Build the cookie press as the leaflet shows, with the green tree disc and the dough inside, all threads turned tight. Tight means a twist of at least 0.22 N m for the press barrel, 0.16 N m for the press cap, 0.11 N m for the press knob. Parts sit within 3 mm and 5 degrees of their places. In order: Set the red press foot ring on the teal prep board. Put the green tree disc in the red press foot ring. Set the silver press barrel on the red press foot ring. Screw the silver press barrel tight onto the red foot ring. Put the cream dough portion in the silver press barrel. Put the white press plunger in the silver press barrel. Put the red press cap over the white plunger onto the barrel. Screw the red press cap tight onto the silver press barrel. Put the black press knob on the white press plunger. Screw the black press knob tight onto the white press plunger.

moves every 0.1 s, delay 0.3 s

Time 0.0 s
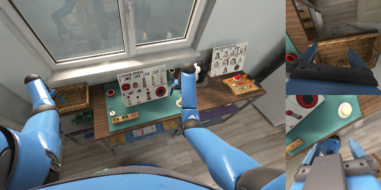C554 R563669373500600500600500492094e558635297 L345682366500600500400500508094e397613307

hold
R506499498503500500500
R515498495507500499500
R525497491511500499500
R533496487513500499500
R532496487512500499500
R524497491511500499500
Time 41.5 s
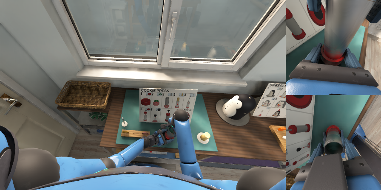C554 R551701319500600500561500421068e554654240 L554726320587537533535500406071e458653260

R500500500500442500500
R499499500500442500500
R500499500500442500500
R500500500500442500500
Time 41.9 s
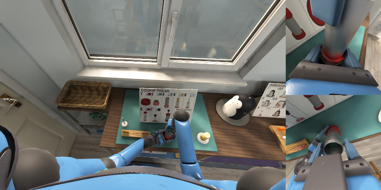C554 R551702319500600501600500498068e554654240 L554726320587537533535500406071e458653260

R500500500500442500500
R500500500500442500500
R500500500500442500500
R500500500500443500500
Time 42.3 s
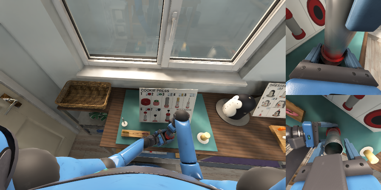C554 R551701319500600500564500577068e554654240 L554726320587537533535500406071e458653260

R500500500500443500500
R500500500500442500500
R500499500501442500500
R500499500501442500500
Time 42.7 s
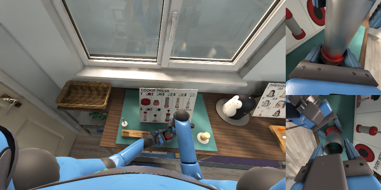C554 R551701319500600500480500598068e554654240 L554726320587537533535500406071e458653260

R500500500500442500500
R500500500500458500500
R500500500500482500500
hold
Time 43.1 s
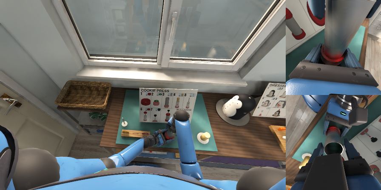C554 R551701319500600500411500546068e554654240 L554726320587537533535500406071e458653260

hold
R500500500500500500460
R500500500500500500460
R500500500500500500460
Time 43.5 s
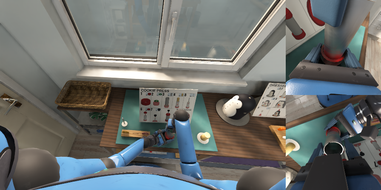C554 R551701319500600500402500520068e554654240 L554726320587537533535500406071e458653260

R500499500500500500460
R500499500500500500460
R500499500500500500490
R500500500500506500490
R500500500500528500490
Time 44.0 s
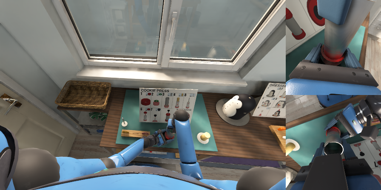C554 R551701319500600500402500520054e554654240 L554726320587537533535500406071e458653260

R500500500500548500500
R500500500500556500500
R500500500500558500500
R500500500500558500500
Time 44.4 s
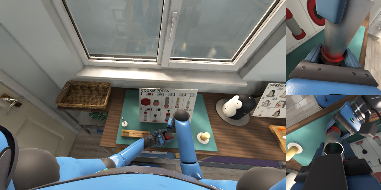C554 R551702319500600500412500547054e554654240 L554726320587537533535500406071e458653260

R500500500500558500500
R500500500500558500500
R500500500500558500500
R500500500500558500500
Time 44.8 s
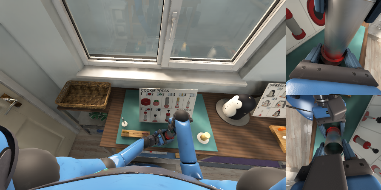C554 R551702319500600500481500598054e554654240 L554726320587537533535500406071e458653260

R500500500499558500500
R500500500499558500500
R500500500500558500500
R500500500500558500500
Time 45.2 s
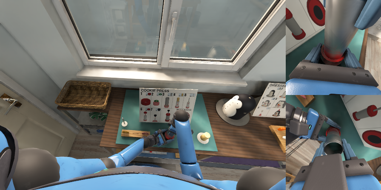C554 R551702319500600501565499576054e554654240 L554726320587537533535500406071e458653260

R500500500500558500500
R500500500500558500500
R500500500500558500500
R500500500500558500500
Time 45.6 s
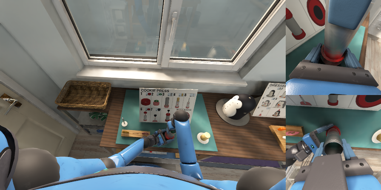C554 R551702319500600500600500497054e554654240 L554726320587537533535500406071e458653260

R500500500500558500500
R500500500500558500500
R500500500500558500500
R500500500500558500500
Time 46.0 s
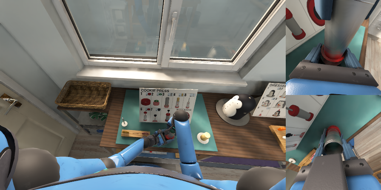C554 R551702319501600500560500420054e554654240 L554726320587537533535500406071e458653260

R500500500500558500500
R500500500500558500500
R500499500500558500500
R500499500500558500500
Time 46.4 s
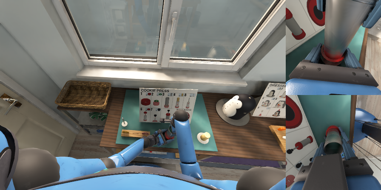C554 R551702319500600500475500403054e554654240 L554726320587537533535500406071e458653260

R500499500500552500500
R500500500500533500500
L499500502
L500499501500497500490
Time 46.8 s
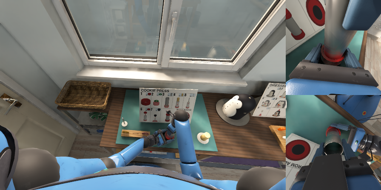C554 R551702319500600500411500455054e554654240 L554726320588537531533500406072e458653260

L500499502500497500490
L499499502500497500490
hold
hold
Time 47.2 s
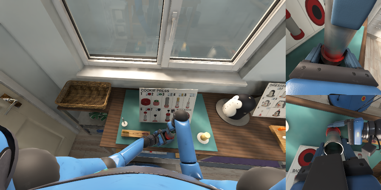C554 R551702319500600500404500471054e554654240 L554726320588537531533500406070e458653260

hold
L500499501
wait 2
R500499500500503500513
hold
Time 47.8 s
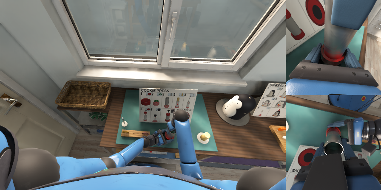C554 R551702319500600500404500471054e554654240 L554727320587537531534500406070e458653260

hold
hold
R500497500
R500485500
R501475496
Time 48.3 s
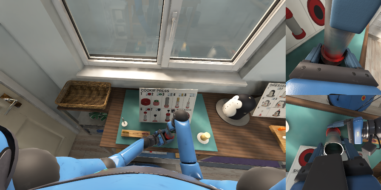C554 R551702319500600500404500473067e554654240 L554726320587537533536500407070e458653260

R504480480
R510490463
R521499453
R533504453
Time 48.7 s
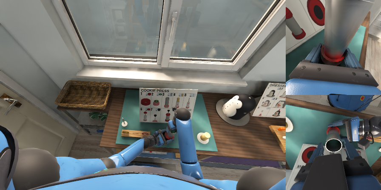C554 R552694315500600500404500473067e554654237 L554726320587537533536500407070e458653259

R545508464
R554511479498498499500
R559512495495494497500
R561512509492491494500
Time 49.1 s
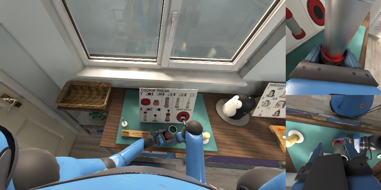C554 R566695297500600501404500473067e550651221 L554726321587537533536500407070e458653260

R561512519490489493500
R559511525489488493500
R555510530489488494500
R550509531489488494500
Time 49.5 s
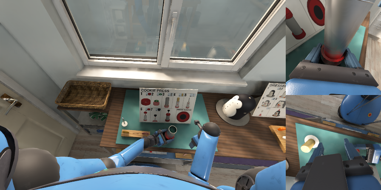C554 R592701298506599490408502462067e551654234 L554726320587537533536500407070e458653259

R539507526489489494500
R526505520491491496500
R513502511495494497500
R504500503
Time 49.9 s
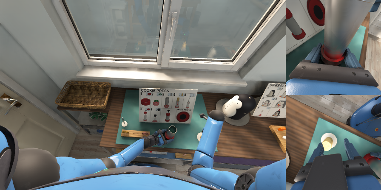C554 R613705310516595475416501446067e563652256 L554726320587537533536500407070e457653260

hold
R500499500
R499501500
R498507500
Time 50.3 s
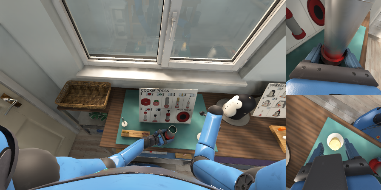C554 R616706313520594472419500442067e565651260 L554726320587537533536500407070e458653260

R497513500
R498514500
R499512499
R500506499501500501500
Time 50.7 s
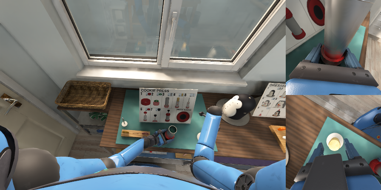C554 R616709313520594472419500442067e565651260 L554726320587537533536500407070e458653259

hold
hold
R500500500500500500464
hold
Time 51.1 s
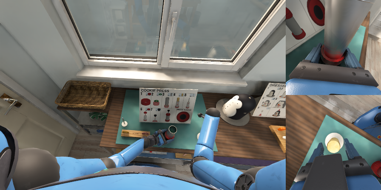C554 R616712313519594473419500442067e565651260 L554726320587537533536500407070e458653260

hold
hold
R500499500500501500500
hold
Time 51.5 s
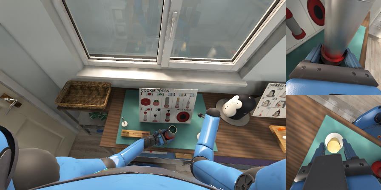C554 R616712313519594472419500442043e565651260 L554726320587537533536500407070e458653260

hold
R500500500500501499500
hold
hold
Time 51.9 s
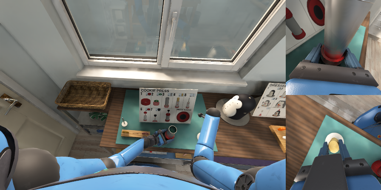C554 R616712313519594472418500443034e565651260 L554726320587537533536500407070e458653260

R500498500
R500488500500499500500
R500478500500498500500
R499484500
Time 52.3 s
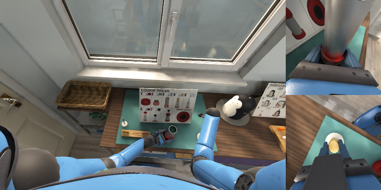C554 R616712313520594472418500443034e565651260 L554726320587537533536500407070e458653260

R499494499
hold
hold
hold
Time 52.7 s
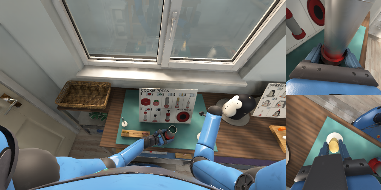C554 R615706313520594472419500442034e565651260 L554726320587537533536500407070e458653260

hold
R495493501500487500500
R489485501500474500500
R480476501500466500500
R471469502500461501500
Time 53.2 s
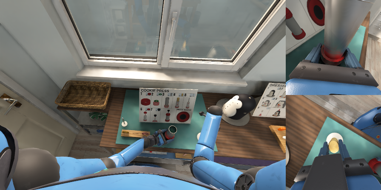C554 R615705313522594474424500435034e563652258 L554726320587537533536500407070e457653259

R465466503500460501500
R463467504500461500500
R461468504500461500500
R459470504500460500500
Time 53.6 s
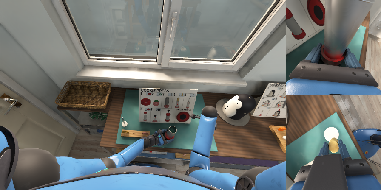C554 R603692314532594490471500404034e557654247 L554726320587537533536500407070e458653260

R458473505500460501500
R456476505499460501500
R455479505499459500500
R453484505500458500500
